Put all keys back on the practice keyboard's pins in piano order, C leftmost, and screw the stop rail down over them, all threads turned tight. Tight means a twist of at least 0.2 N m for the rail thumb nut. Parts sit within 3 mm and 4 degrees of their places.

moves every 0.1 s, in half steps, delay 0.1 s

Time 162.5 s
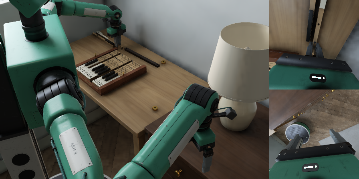C538 R535701415499600500533500405110e473665349 L460765699500600500578500563012e383679658

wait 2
L498492499
L498480499
L498452499
L499426494500496500500
L503412477500484500500
L510410456500470500500
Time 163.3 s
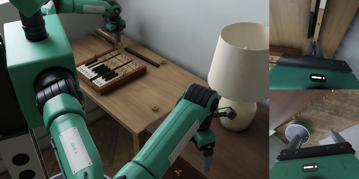C538 R535700415499600500533500405110e473665349 L460754698500600500576500565012e379674658

L519432423500448500500
L526456395500426500500
L528480381497416500500
L529492376497414500500
L528498373497414500500
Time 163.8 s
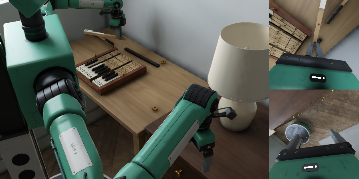C538 R535701415499600500533500405110e473665349 L466741674500600501525499597012e376671658

L530500372500412500500
L529500376500414500500
L528506383499418502500
L522522410497436500500e540526502
L515538437498456499500e531524500
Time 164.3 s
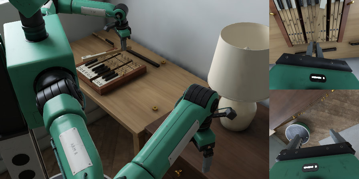C538 R535701415499600500533500405110e473665349 L474742641500600501449499586012e385677658

L507536467500476500500e521518499
L500526487
L498512499500498500500
hold
hold
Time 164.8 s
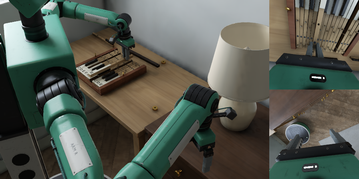C538 R535701415499600500533500405110e473665349 L476749635499600501437499578012e387680658

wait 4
L499500502
L500504503
L500508503
L500506503
L499504502
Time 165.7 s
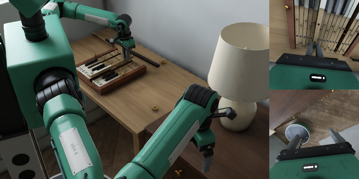C538 R535701415499600500533500405110e473665349 L476751636500600501437499577012e388680658

L500506500
L498508499
L498510499
L497510500
L497508500
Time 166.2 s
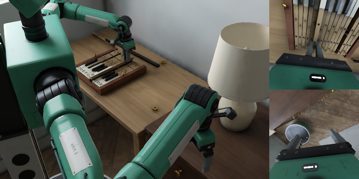C538 R535701415499600500533500405110e473665349 L476754636499600501437499577012e388681658

L499508502
L500508500
L498508499
L498508499
L497508500
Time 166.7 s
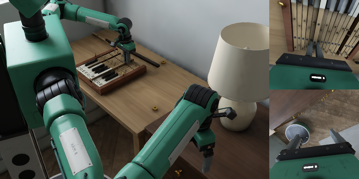C538 R535701415499600500533500405110e473665349 L476756636500600501437499577012e388682658

L497506500
hold
hold
L498498499498500499511
hold
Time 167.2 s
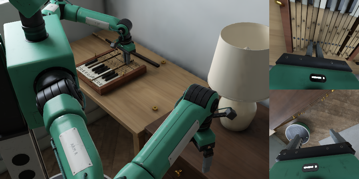C538 R535701415499600500533500405110e473665349 L476757636500600501437499577015e389683658

hold
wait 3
L497488500
L497476500
L494464508500504500500
L489458520502510501500
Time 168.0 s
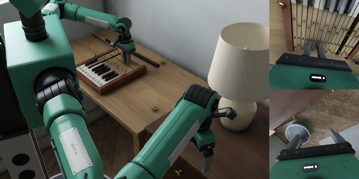C538 R535701415499600500533500405110e473665349 L476755636500600500437500577023e388682658

L474468548500522500500
L457488578500536500500
L444498601500548500500
L439498613500554500500
L439498616500556500500
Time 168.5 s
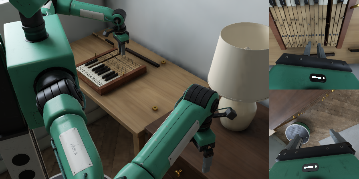C538 R535701415499600500533500405110e473665349 L466749655500600500464500593023e375672658

L438500617501556498500
L437498619501558498500
L435498617500558500500
L436500616502558501500
L438500617503556500500
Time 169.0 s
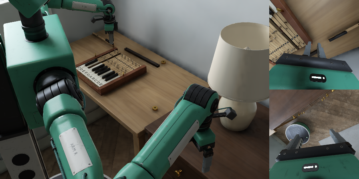C538 R535701415499600500533500405110e473665349 L452749684500600500511500599023e368666656

L438498614501556498500
L435498617500558500500
L439498613502556501500
L442502610503554500500
L452510587503544500500
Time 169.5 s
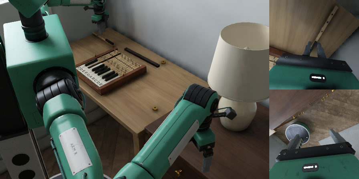C538 R535700415499600500533500405110e473666349 L434749719500600500563500578023e371669657

L466520560502532501500
L483524533502518501500
L494522511e517506501
L498512499e507500501
L500502497
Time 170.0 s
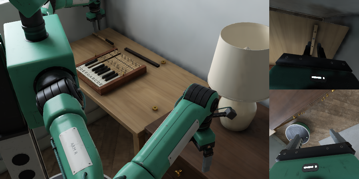C538 R535701415499600500533500405110e473665349 L427754731500600500577501563023e376674658

hold
hold
hold
hold
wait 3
L498508499
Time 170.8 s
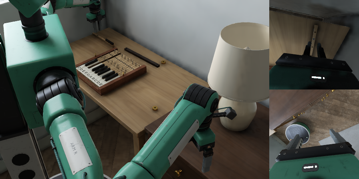C538 R535701415499600500533500405110e473665349 L427755731499600500577500563023e376674658

L497518497
L497528497
L497532497
L497530497
L497524497
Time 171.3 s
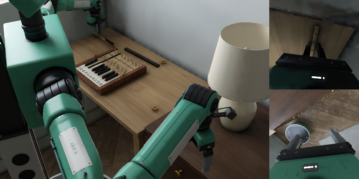C538 R535701415499600500533500405110e473665349 L427762731499600500577500563023e379677658

L500516497501502498500
L500508497
L498500499500500500500
hold
L498498499
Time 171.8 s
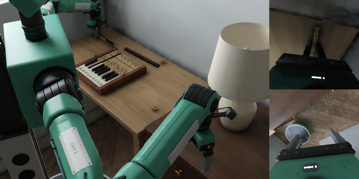C538 R535700415499600500533500405110e473665349 L427765731500600500578500563023e379678657

hold
hold
hold
L498496499500500500478
hold
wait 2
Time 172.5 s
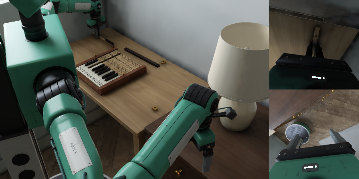C538 R535700415499600500533500405110e473665349 L427765731500600500578500563012e379678657

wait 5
L498496496
hold
hold
hold
L498488499
L500474497
L502444491500504500500
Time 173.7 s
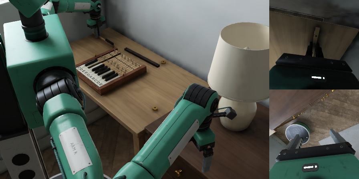C538 R535701415499600500533500405110e473665349 L427764730500600500578500563012e379677657

L508418478500512500500
L519412446500532500500
L532424410498552499500
L541450386498564499500
L547476373497572500500
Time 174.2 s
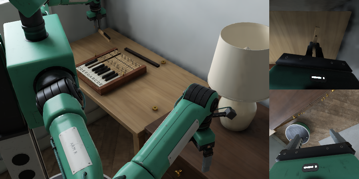C538 R535700415499600499533500405110e473665349 L431746720500600501590500544012e368666656

L549494367496576499500
L549500367496576499500
L548500369497576500500
L549498367497578500500
L548498369497576500500
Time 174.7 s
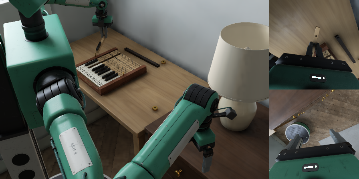C538 R535701415499600500533500405110e473665349 L444744685499600500597501476012e361660654

L547502373497574500500
L537510394497562500500
L528518422497544500500
L514524457499524502500
L504524485500510500500
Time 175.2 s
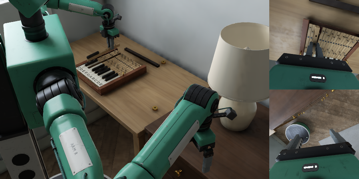C538 R535701415499600500533500405110e473665349 L454746655498600499566501425012e366665656

L500514497
L498504499
hold
hold
hold
hold
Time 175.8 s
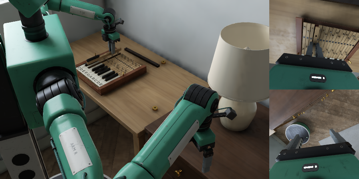C538 R535701415499600500533500405110e473665349 L455749654498600499563501422012e368667656

hold
L499500502
hold
L497498500
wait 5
L498502499499500502500
L500506500
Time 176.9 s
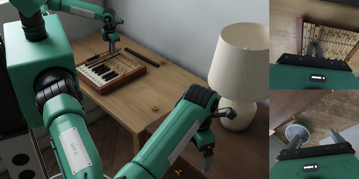C538 R535701415499600500533500405110e473665349 L455749654498600499563501422012e368667656

L500506500
L498504499
L498506499500498500500
L498508499
L498508499
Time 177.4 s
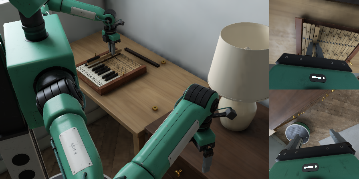C538 R535701415499600500533500405110e473665349 L455751654497600498564501423012e369668656

L498508499
L498508499
L498508499
L498510499
L498510499
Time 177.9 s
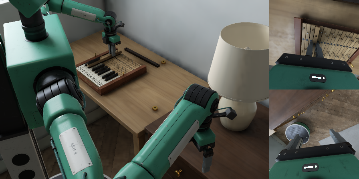C538 R535701415499600500533500405110e473665349 L455754654497600499564501423012e369669657

L498508499
L498508499
L498506499501500498500
hold
hold
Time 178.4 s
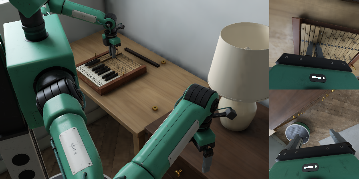C538 R535701415499600500533500405110e473665349 L455757654498600499564501423012e370670657

hold
L498500499500500500511
hold
hold
hold
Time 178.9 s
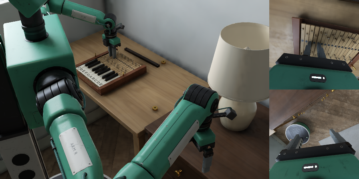C538 R535701415499600500533500405110e473665349 L455757654498600499564501423023e370670657

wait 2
L497488500
L500476500
L506464499500494500500
L517460498500484500500
L545470495500460500500e532518508
L575488494500434500500
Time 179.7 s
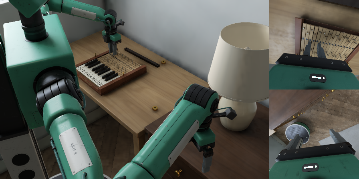C538 R535701415499600500533500405110e473666349 L458750654498600499571501429023e372670657

L598496494501416498500
L606500493501406498500
L612498493503402500500
L610498492503402500500
L609498493501404498500
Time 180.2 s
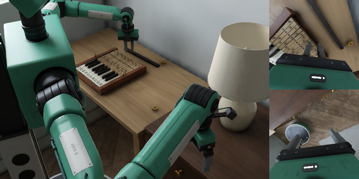C538 R535701415499600500533500405110e473666349 L483749652499600499600501495023e392682658

L603500494501408498500
L582512494503426500500
L558524496503448500500
L530530498501470498500
L510526500
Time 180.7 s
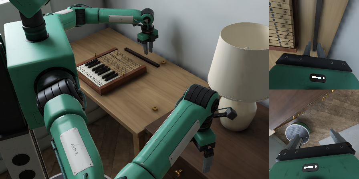C538 R535701415499600500533500405110e473665349 L509753650499600500575501566023e416693652

L499514502500498500500
hold
hold
hold
hold
hold
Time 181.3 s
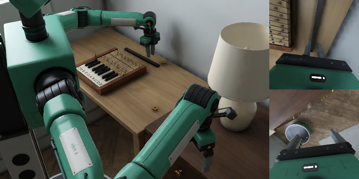C538 R535701415499600500533500405110e473665349 L509756650499600500574501567023e417694652

hold
L497510497500500500505
L497520497
L497530497
L496536499500500497500
L496534499
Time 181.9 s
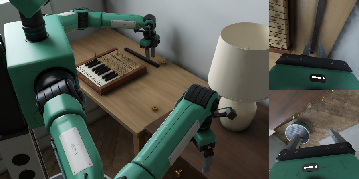C538 R535701415499600500533500405110e473665349 L509762649500600500574500567028e416696651

L497526500
L498516499
L498508499
hold
hold
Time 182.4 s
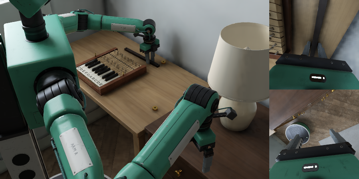C538 R535701415499600500533500405110e473665349 L508766649500600500574500567028e416698651

hold
L500498500500500500473
hold
hold
hold
L497498500
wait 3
L498490499
